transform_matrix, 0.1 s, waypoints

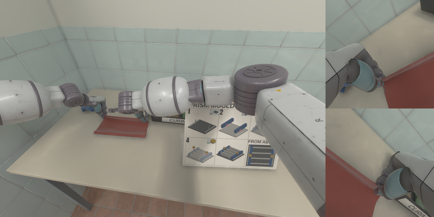R 742 173 46, 4 -17 -98, 100 -1 4, 0, tips 22 53 153, 30 67 156, 6 61 154. L 755 434 46, 0 -1 -100, -100 1 0, 0, tips 20 -53 153, 30 -65 156, 5 -62 154. Base. Head 6 40. Camera 211 8 587, 76 7 -64, 10 -100 0
right matrix: 0.021 0.999 0.042 0.742 0.985 -0.014 -0.170 0.173 -0.169 0.045 -0.985 0.046; gripper: 0.000; thumb: 0.022 0.053 0.153; index: 0.030 0.067 0.156; middle: 0.006 0.061 0.154
left matrix: -0.007 -1.000 -0.003 0.755 -1.000 0.007 -0.006 0.434 0.006 0.003 -1.000 0.046; gripper: 0.000; thumb: 0.020 -0.053 0.153; index: 0.030 -0.065 0.156; middle: 0.005 -0.062 0.154
base: 0.000 0.000 0.000
head: 0.098 0.699

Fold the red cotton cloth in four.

right matrix: 0.019 0.999 0.041 0.751 0.985 -0.012 -0.170 0.171 -0.169 0.044 -0.985 0.036; thumb: 0.025 0.081 0.141; index: 0.029 0.045 0.147; middle: 0.007 0.055 0.150
left matrix: -0.007 -1.000 -0.004 0.764 -1.000 0.007 0.003 0.435 -0.003 0.004 -1.000 0.034; thumb: 0.025 -0.080 0.141; index: 0.029 -0.043 0.146; middle: 0.007 -0.056 0.150
base: -0.001 0.000 0.000
head: 0.094 0.701
